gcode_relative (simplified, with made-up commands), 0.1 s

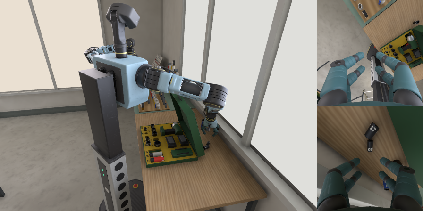R 488 -333 109, 29 9 -95, -34 94 -1, 42, tips 18 -29 131, 19 29 131, -19 29 131, -19 -29 131. L 331 300 437, 0 0 -100, 34 -94 0, 24, tips 19 20 131, 19 -20 131, -19 -20 131, -19 20 131. Base. Camera -451 -783 812, 63 64 -45, 71 -70 -1

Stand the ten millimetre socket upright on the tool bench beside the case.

T1 G91 G1 X0.1 Y-0.6 Z-2.8 A0.0 B0.0 C0.0 S42.3
